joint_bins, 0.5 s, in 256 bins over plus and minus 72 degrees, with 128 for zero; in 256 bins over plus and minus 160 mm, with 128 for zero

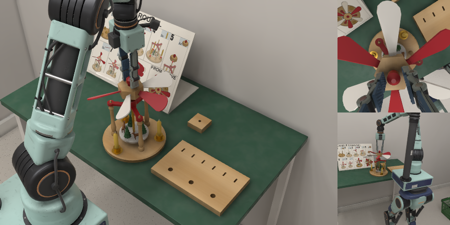R joints 16 20 44 104 -15 62 49, 453 156 263, 1 0 -100, -27 -96 0, 34. Torso joints 369. Base. Camera -278 -606 1061, 57 48 -67, 64 -77 0

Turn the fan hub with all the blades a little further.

132 118 130 124 136 139 121 63 128 128 128 128
